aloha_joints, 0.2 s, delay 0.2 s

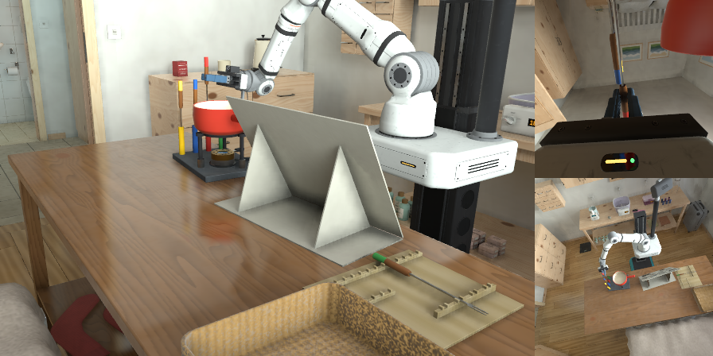R joints 78 52 97 100 94 31, 398 -527 257, 99 9 14, -9 100 0, 12. Torso joints 513. Base. Camera 1126 914 449, -53 -79 -31, -83 55 1
[1.357, 0.899, 1.700, 1.749, 1.632, 0.540, 0.11, 0.513, 0.000, 0.000, 0.000]

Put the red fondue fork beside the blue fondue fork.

[1.357, 1.008, 1.663, 1.744, 1.645, 0.468, 0.00, 0.513, 0.000, 0.000, 0.000]
